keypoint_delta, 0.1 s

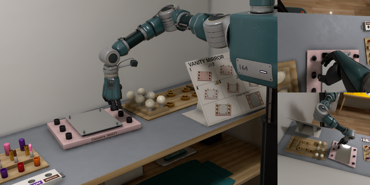R -122 551 1503, 10 76 64, -12 65 -75, 33, tips 15 23 125, 23 71 125, 6 71 126, -10 41 66, -21 40 59. Base. Camera 677, -2 32 95, 100 7 0

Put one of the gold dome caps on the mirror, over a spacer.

R513494565548517472523510474t500499500i500500500m500500500r500500500l500500500 B500500500
